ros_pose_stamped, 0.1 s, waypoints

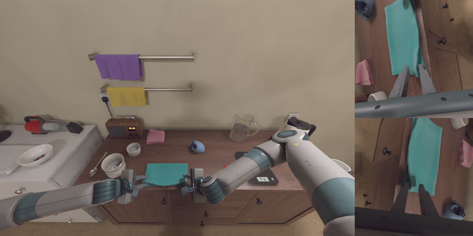R 483 -46 143, 54 31 -79, 83 1 56, 26. L 480 181 140, 54 -31 -78, -82 -1 -57, 26. Base. Head 0 35. Camera 143 1 803, 82 0 -58, 0 -100 0
right_pose: {position: {x: 0.4828, y: -0.0457, z: 0.1427}, orientation: {x: 0.632, y: 0.702, z: 0.312, w: 0.100}}
right_gripper: {position: 0.0263}
left_pose: {position: {x: 0.4796, y: 0.1811, z: 0.1401}, orientation: {x: -0.637, y: 0.697, z: -0.314, w: 0.101}}
left_gripper: {position: 0.0260}
base: {forward: 0.0000, left: 0.0000, turn_left: 0.000}
head: {pan: 0.000, tilt: 0.610}

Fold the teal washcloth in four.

right_pose: {position: {x: 0.4659, y: -0.0537, z: 0.1504}, orientation: {x: 0.635, y: 0.699, z: 0.313, w: 0.102}}
left_pose: {position: {x: 0.4635, y: 0.1890, z: 0.1482}, orientation: {x: -0.638, y: 0.696, z: -0.312, w: 0.103}}
base: {forward: 0.0003, left: 0.0000, turn_left: 0.000}
head: {pan: -0.002, tilt: 0.610}
